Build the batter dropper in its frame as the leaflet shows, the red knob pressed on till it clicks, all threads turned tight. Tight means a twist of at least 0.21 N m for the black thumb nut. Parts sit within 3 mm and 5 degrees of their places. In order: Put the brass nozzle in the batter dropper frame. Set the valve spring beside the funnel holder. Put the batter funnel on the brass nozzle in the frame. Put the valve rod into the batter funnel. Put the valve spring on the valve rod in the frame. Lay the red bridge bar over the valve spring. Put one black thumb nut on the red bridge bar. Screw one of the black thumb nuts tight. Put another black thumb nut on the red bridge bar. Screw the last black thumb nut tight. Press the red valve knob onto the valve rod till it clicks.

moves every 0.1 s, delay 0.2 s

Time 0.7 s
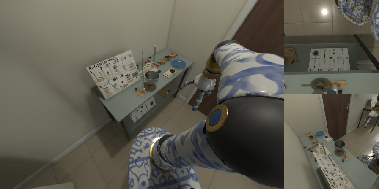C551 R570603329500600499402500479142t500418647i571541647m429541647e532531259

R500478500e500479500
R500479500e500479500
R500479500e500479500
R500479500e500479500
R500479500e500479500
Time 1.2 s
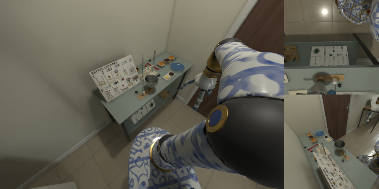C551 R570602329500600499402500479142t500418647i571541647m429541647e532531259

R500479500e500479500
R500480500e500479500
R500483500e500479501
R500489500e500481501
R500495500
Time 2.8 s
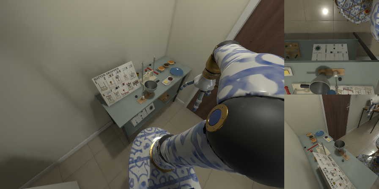C551 R570604329500600499402500479142t500418647i571541647m429541647e531530258

B520464523
R500500501 B522459525
B525454528
B528451531
B530447533
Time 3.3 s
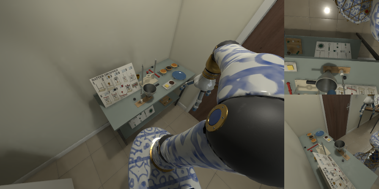C551 R570604329500600499402500479142t500418647i571541647m429541647e530530258

B531444535
B533442537
B535439538
B536437539
B536437540
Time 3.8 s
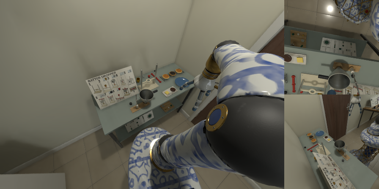C551 R570604329500600499402500479142t500418647i571541647m429541647e529530257

B536437540
B536437540
B536437539
B535437539
B534439538
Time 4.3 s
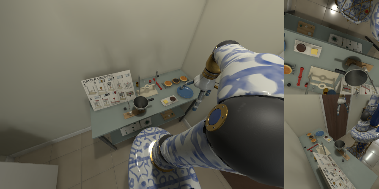C551 R570604329500600499402500479142t500418647i571541647m429541647e529530257

B533442536
B532444536
B530447534
B527451530
B525455528
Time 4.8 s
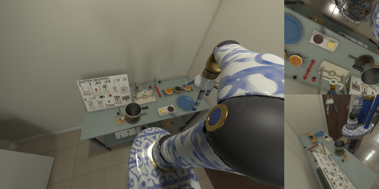C551 R570604329500600499402500479142t500418647i571541647m429541647e529530257

B523459526
B520464522
B517469519
B514474516
B511479513
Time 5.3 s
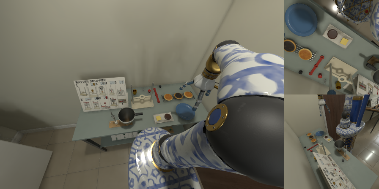C551 R570604329500600499402500479142t500418647i571541647m429541647e530530258

B508486509
B505492505
hold
hold
hold
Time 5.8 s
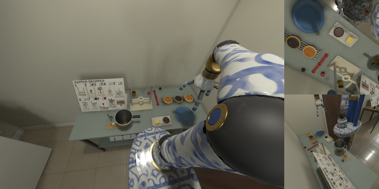C551 R570604329500600499402500479142t500418647i571541647m429541647e532530259

hold
hold
hold
R493502506t500501500i499500500m501500500
R486504514500501500500t500507500i494497500m506497500
R476507523500502500500t500512500i490494500m510494500
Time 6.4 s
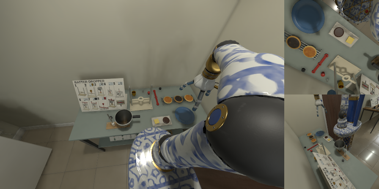C551 R570604330500600499402500479142t500418647i571541647m429541647e532530259

R468509530500503500500t500511500i491494500m509494500
R463511534500504500500t500508499i491495499m509495499
R460512537500504501500t500506500i491495500m509495500
R459512537501503501500t500505500i490495500m510495500
R459512538501503501500t500506500i490494500m510494500
